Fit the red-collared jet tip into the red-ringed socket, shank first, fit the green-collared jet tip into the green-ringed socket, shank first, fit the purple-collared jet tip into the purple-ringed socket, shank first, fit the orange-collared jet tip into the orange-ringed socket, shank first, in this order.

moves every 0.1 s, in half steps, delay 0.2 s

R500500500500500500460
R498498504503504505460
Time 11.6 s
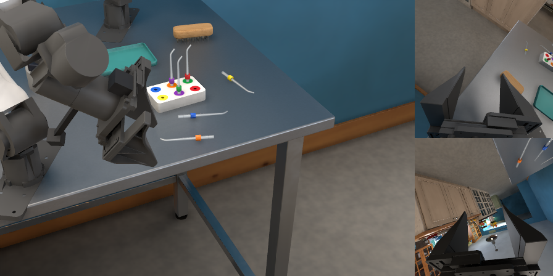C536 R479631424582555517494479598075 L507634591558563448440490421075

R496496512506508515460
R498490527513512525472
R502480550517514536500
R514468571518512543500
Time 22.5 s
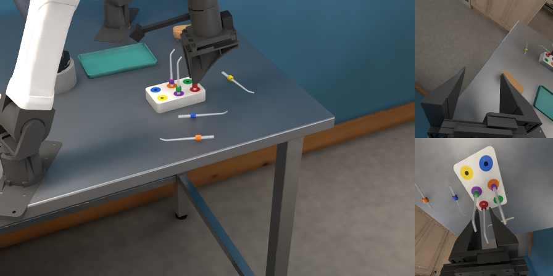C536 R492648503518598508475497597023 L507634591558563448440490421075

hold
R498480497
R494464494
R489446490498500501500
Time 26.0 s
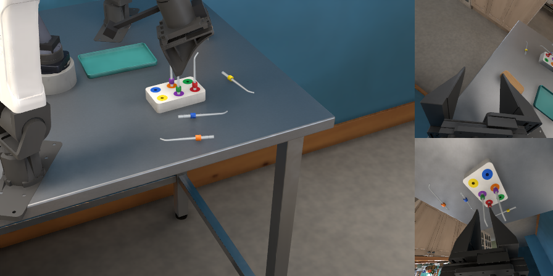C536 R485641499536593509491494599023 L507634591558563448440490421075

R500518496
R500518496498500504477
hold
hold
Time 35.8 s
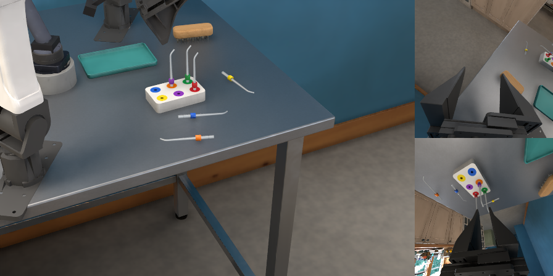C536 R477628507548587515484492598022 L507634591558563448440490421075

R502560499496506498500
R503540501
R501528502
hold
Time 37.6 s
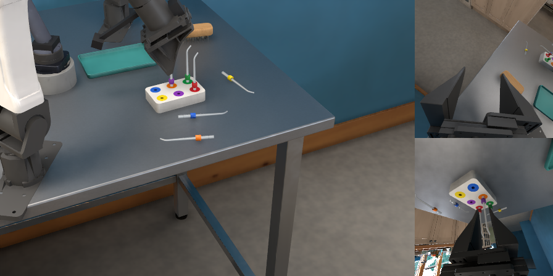C536 R480644506551585511490493599022 L507634591558563448440490421075

hold
hold
hold
R498516497498498504478
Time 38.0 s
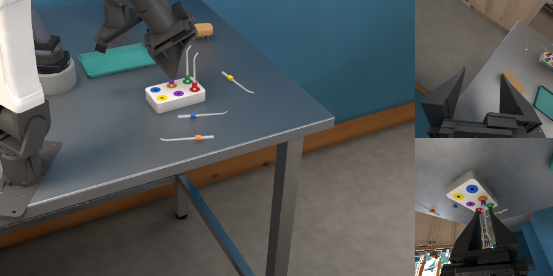C536 R482646506551585511490493599022 L507634591558563448440490421075

hold
hold
hold
hold
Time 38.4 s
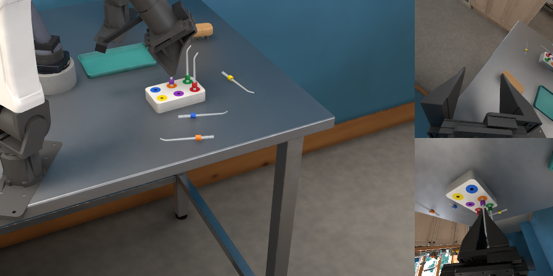C536 R482646506551585512490492599004 L507634591558563448440490421075

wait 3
R500496496499500503500
R499476494500500500500
R499464494
R496452493
R499442494502498499500
R500436493503496498500
R508444486505494497500
R515458479505490497500
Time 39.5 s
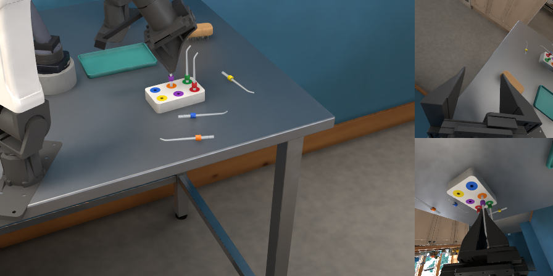C536 R481643506551586511490493599004 L507634591558563448440490421075

R524470470506490494500
R528480465506488494500
R523490465
R517502469
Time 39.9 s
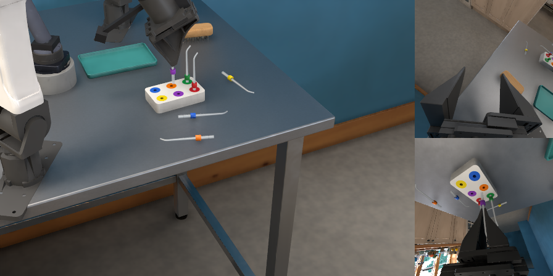C536 R483638504551585513488492599004 L507634591558563448440490421075

R509512476502492499500
R503514486500494500500
R501510495
R502504499502498499500
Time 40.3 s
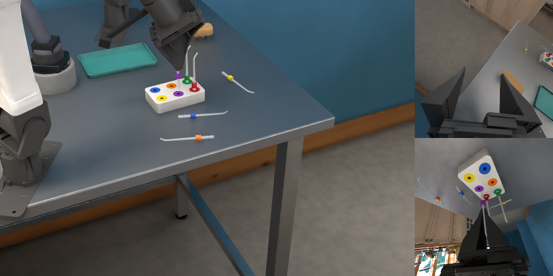C536 R486639499552584515486492599004 L507634591558563448440490421075

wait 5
R496502493497496502500
R491502489492494502500
R494500494494496501500
R497498499498500501500
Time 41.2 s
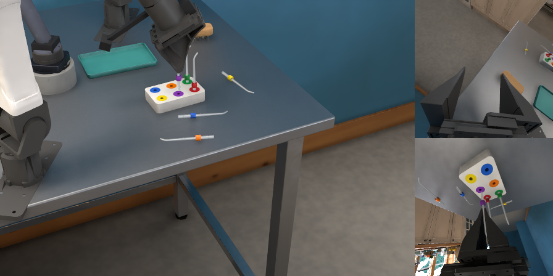C536 R486639499552584515485492599004 L507634591558563448440490421075

hold
R501496502
R501496502502502499500
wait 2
R504496507503504498500
R506494510506504499500
R504496507503504498500
R501498502502500499500
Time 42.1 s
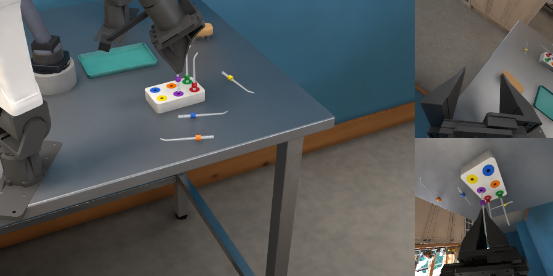C536 R485639499551585514484493598004 L507634591558563448440490421075

R500498500500500500500
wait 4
R499510498497500502500
R498522497494500506500
R496528498492500507500
R496532498
R496532498491500508500
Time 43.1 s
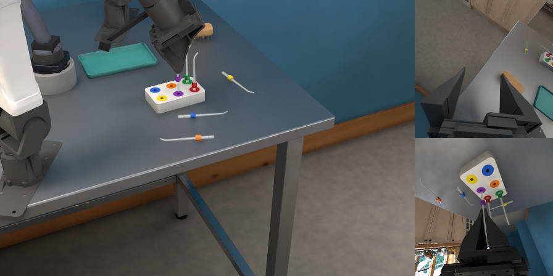C536 R485640499551585514485493599004 L507634591558563448440490421075

R496526498
hold
hold
hold
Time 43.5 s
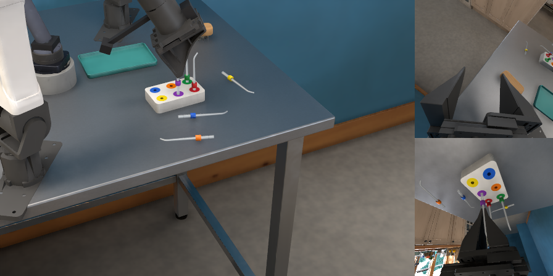C536 R485642499550586513485494599004 L507634591558563448440490421075

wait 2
R499516498497502502500
R501520502497504499500
R500524504
R499528505498504497500
R498532504
R498534504
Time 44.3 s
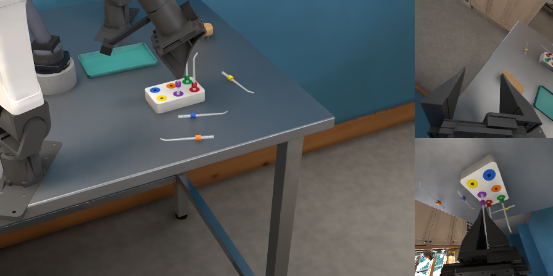C536 R485643499549586512485495599004 L507634591558563448440490421075

R497532502
R497528502
hold
R496522500
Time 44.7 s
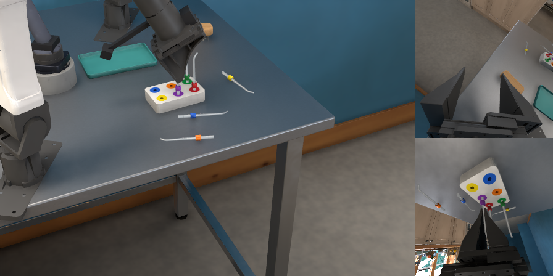C536 R485645499551586511486495599004 L507634591558563448440490421075

hold
hold
R497510499500500500519
R500500500
R500498500
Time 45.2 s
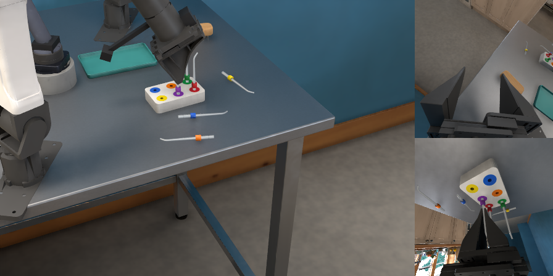C536 R485646499551585511486496599004 L507634591558563448440490421075

R500494500
hold
hold
hold
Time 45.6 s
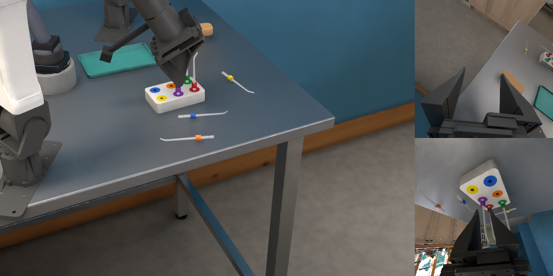C536 R485646499551585511486496599023 L507634591558563448440490421075

hold
R487496494498502501500
R473494486496504500500
R454490478494504501500
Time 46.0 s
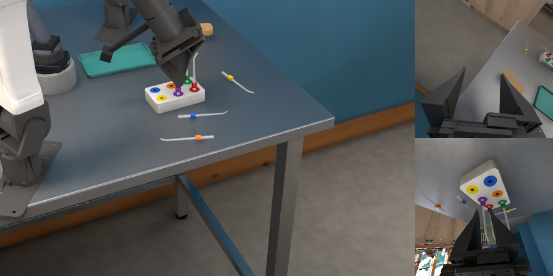C536 R485646499551585511486496599023 L507634591558563448440490421075

R437482472492504502506
R430462469
R436442471495502503500
R459426466498500501500
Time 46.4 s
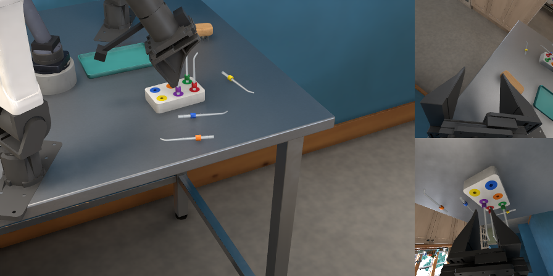C536 R481645498551586510486496599029 L507634591558563448440490421075

R482418462502498499500
R515420454507498496500
R540430446511496491500
R558458433512496488500
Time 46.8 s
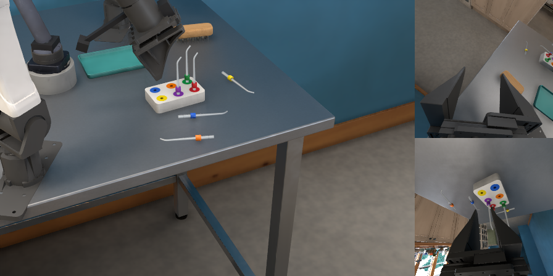C536 R475637494550586510486497599029 L507634591558563448440490421075

R566490423511496487500
R570524421508496486500
R566560419507498489500
R555584421503498493500
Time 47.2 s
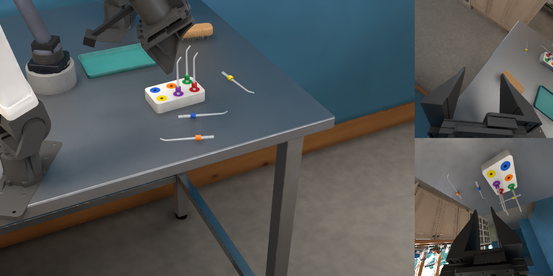C536 R483632486554583512489493599029 L507634591558563448440490421075

R547594426501500497500
R533584438500500500500
R524574451499498503500
R515558466499498505500
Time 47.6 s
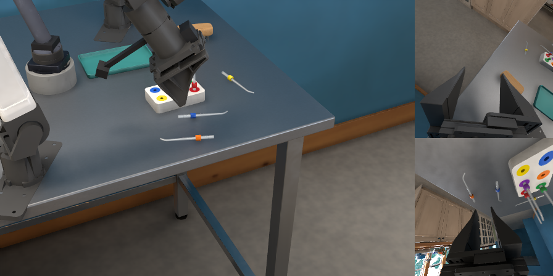C536 R489643473555583509492494600029 L507634591558563448440490421075

R507542477
R503526489
R501516495501498502500
hold
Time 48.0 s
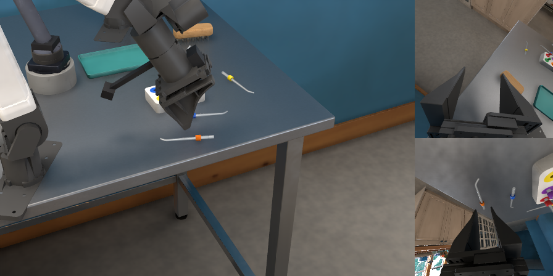C536 R491650467553584508493495600029 L507634591558563448440490421075

R499512498
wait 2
R501514497
R504518500500498500500
R506526499
R506536499
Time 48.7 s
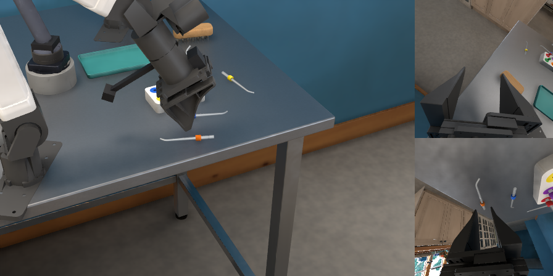C536 R491650467553584508493495600029 L507634591558563448440490421075

R505544497
R503548493
R501546495501500502500
R500540493501500502500
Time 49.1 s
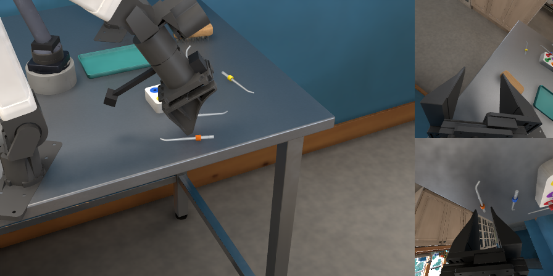C536 R491653467554584508493495600029 L507634591558563448440490421075

R500532496501500502500
R498526497
R498520497
R498518497499498503500
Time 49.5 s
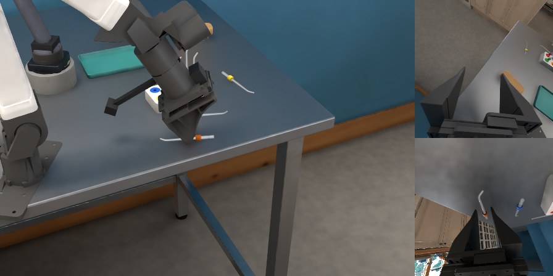C536 R491657466553585508493495600029 L507634591558563448440490421075

R498518497499498503471
hold
hold
hold
hold
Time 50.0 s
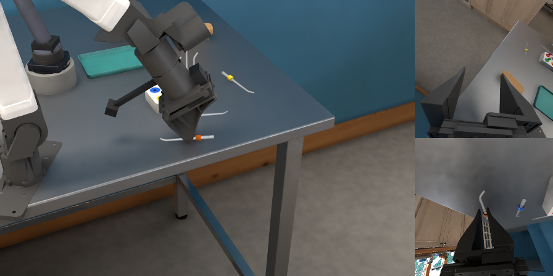C536 R492658466553584507493496600004 L507634591558563448440490421075

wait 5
R495496499502500503500
R493478497501502502500
R489464497499508503500
R480456498498516501500
R467458496499530503500
R455466494500544500500
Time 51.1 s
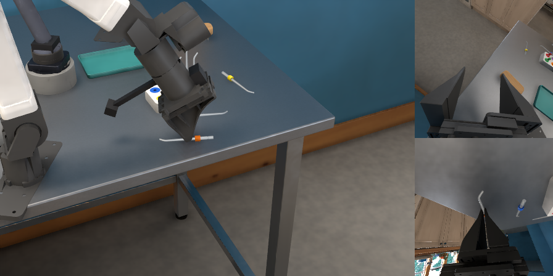C536 R491657466552585507493496600004 L507634591558563448440490421075

R440482496501554502500
R430496495502564503500
R424506497502568503500
R415516495501568506500
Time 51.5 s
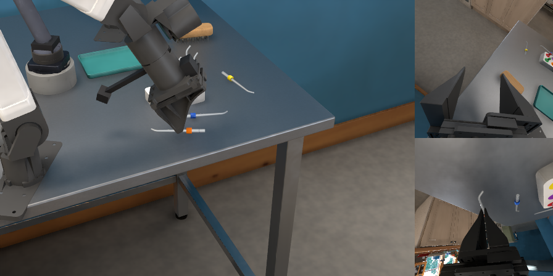C536 R486652467553585501506495600004 L507634591558563448440490421075

R418518495500564504500
R426516497499558503500
R440520496498548501500
R451526496497536502500
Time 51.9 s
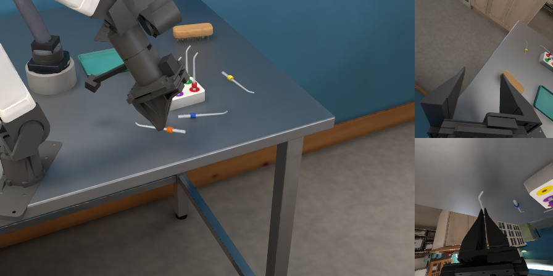C536 R476654469549586490531493595004 L507634591558563448440490421075

R470528497
R486530499499516498500
R495528499
R496528498497506499500
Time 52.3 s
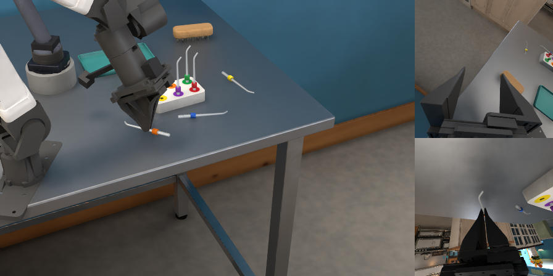C536 R471655470547587485542493590004 L507634591558563448440490421075

R498522497
R499516498496502498526
hold
hold
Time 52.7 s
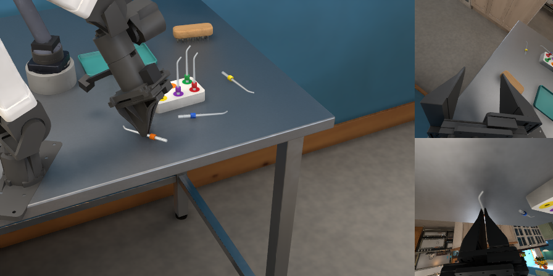C536 R470658470546587483545493589004 L507634591558563448440490421075

hold
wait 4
R490492494
R486474499496502500505
R488460507494498501500
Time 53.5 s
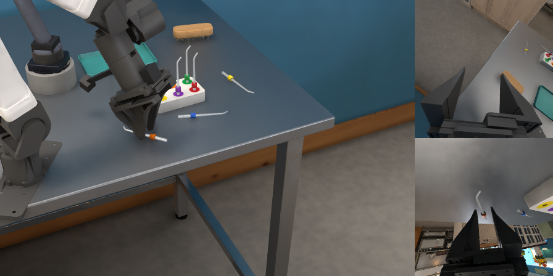C536 R471658471547587484545492589030 L507634591558563448440490421075

R498448515489492502500
R521442523490492499500
R538446521489488497500
R535464512476468503500
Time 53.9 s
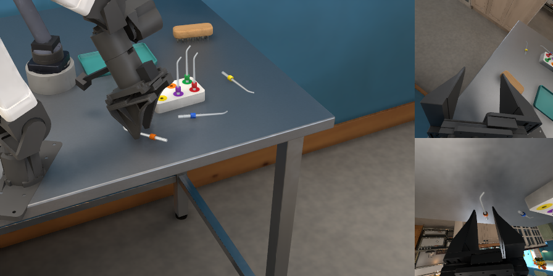C536 R469656471546587482544495590035 L507634591558563448440490421075

R521484499461442512500
R509494492442408520500
R504496491425376526500
R500496493413352531500
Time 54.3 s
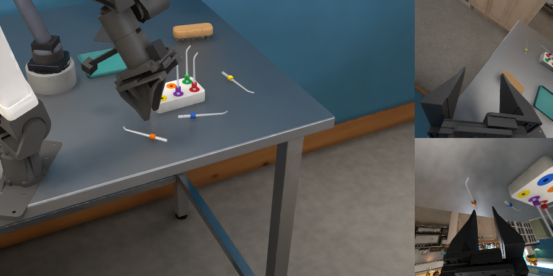C536 R473650475548586483537498593035 L507634591558563448440490421075

R503494493408338534500
R504492491404330534500
R507490489402328535500
R510490489399326534500
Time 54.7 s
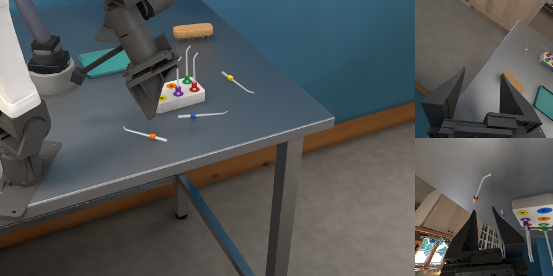C536 R473651475547586482488526596035 L507634591558563448440490421075

R514488492399324534500
R514490492399324534500
R513492490398322535500
R509498488396322536500
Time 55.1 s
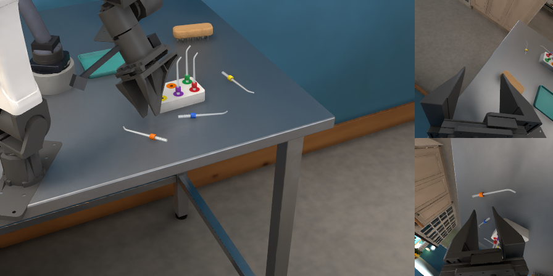C536 R472650475547587483429549550035 L507634591558563448440490421075

R510500489398324535500
R512494497407336532500
R511492503420354527500
R501494506444384515500
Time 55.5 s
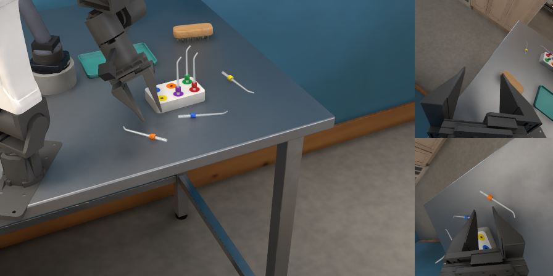C536 R472651474546587481413540472035 L507634591558563448440490421075

R488504503463416504500
R475516494475442496500
R471524487482462492500
R477522486488476491500
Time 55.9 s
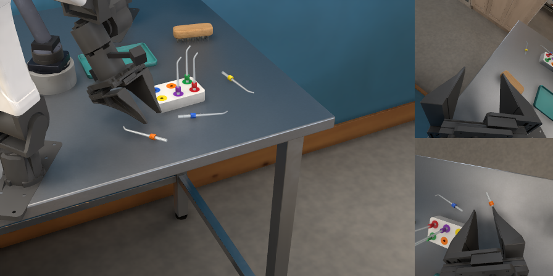C536 R471651473547586482443514419035 L507634591558563448440490421075

R486514488490486492500
R496506493
hold
hold
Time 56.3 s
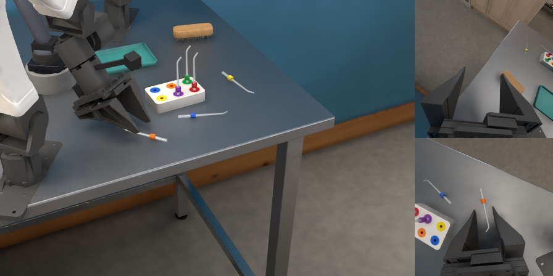C536 R467655470549585481453508412035 L507634591558563448440490421075

R503496501501496495500
hold
hold
R499498503500498496500
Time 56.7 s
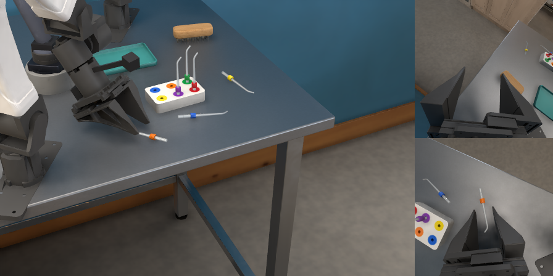C536 R467655470551584481454508412035 L507634591558563448440490421075

R498502508498500497500
R495510508
R493518504495500496500
R495524503
R498524504
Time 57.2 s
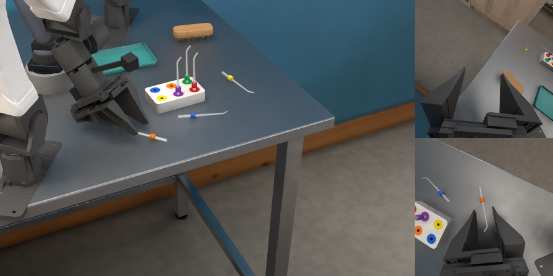C536 R466656470550584481454507411035 L507634591558563448440490421075

R500522500498500497500
R500518496
R500514496
R500512496498500497500
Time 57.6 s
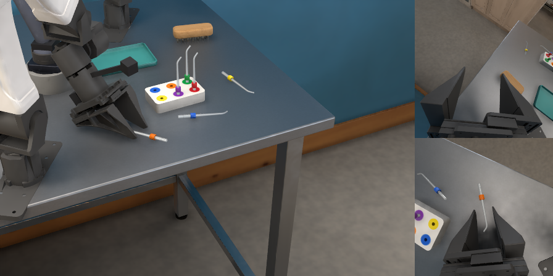C536 R466659471550584480454506411035 L507634591558563448440490421075

hold
hold
hold
R500510496497500499465
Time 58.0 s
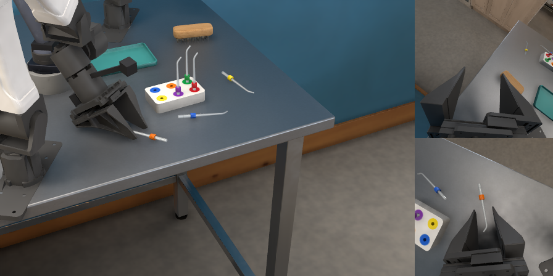C536 R466659471551583480455507411035 L507634591558563448440490421075

hold
hold
R499510494498500501500
hold
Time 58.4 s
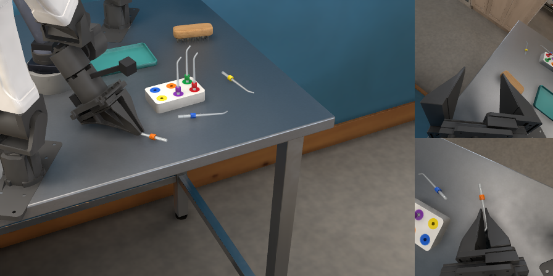C536 R466659471552583480455507411004 L507634591558563448440490421075

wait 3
R498494497
R496480498501500502500
R496468498504506502500
R496456500509510504500
R499450510520518507500
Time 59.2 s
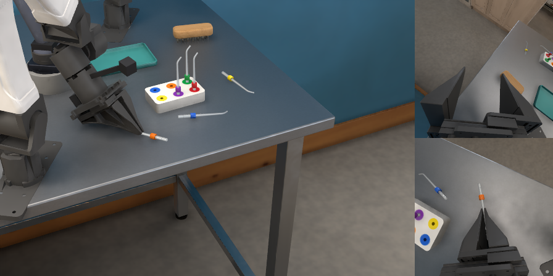C536 R466659471552583479455506411003 L507634591558563448440490421075

R500450519530524508500
R501456525540530509500
R502462527546536510500
R503466533550538510500
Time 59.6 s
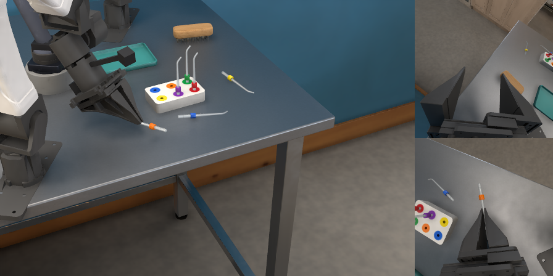C536 R466653472551584483450512414003 L507634591558563448440490421075

R506468538555540509500
R508468544557540510500
R509466546557540510500
R510464548559540509500
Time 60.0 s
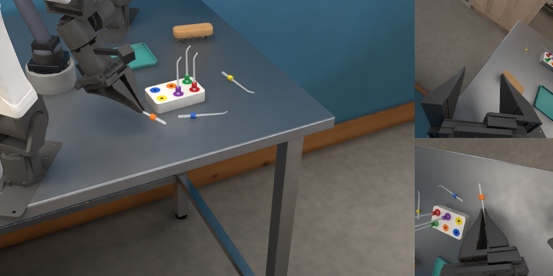C536 R468648476547588492438526426003 L507634591558563448440490421075

R511460549559540509500
R511460549561540508500
R513458548562540510500
R514456550562540510500
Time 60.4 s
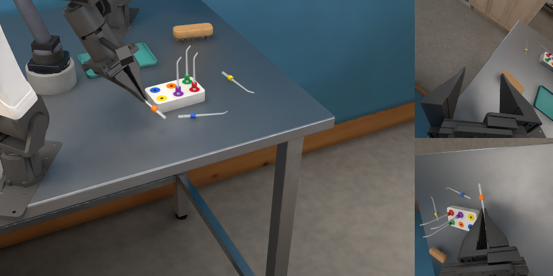C536 R469645480544590503427537443003 L507634591558563448440490421075

R514456550562540510500
R515454552563540509500
R515452552562540507500
R515456552562540507500
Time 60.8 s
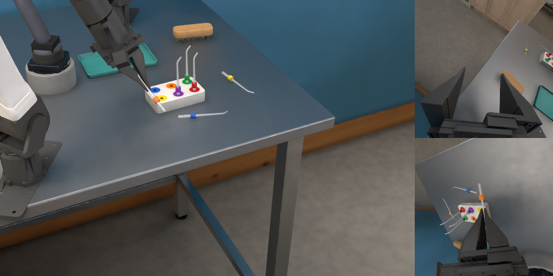C536 R471640484542589515418545464003 L507634591558563448440490421075

R515458552562540507500
R515464549562540507500
R515472549562540507500
R516476546563542509500
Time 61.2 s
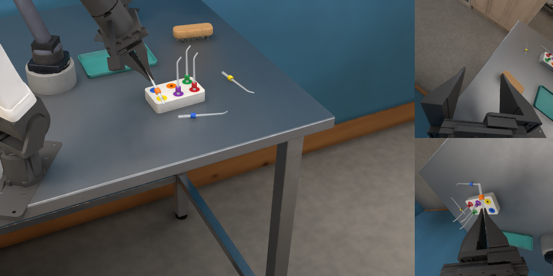C536 R472637488543586527413547488003 L507634591558563448440490421075

R518480545563540509500
R516484542562540510500
R515488540560540511500
R514490538560540511500
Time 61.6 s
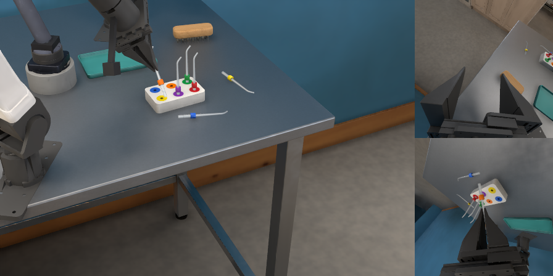C536 R475634493547579540412544516003 L507634591558563448440490421075

R515486540561540508500
R516482539562540507500
R519480535561542505500
R522478533561544505500
